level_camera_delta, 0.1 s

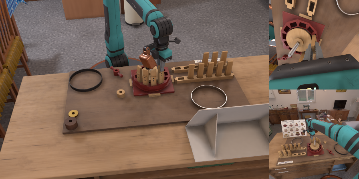R 89 895 1165, 0 100 0, 58 0 -82, 11. Camera 1049, -3 66 75, 100 4 0

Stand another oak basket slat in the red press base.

R500515500500500500489
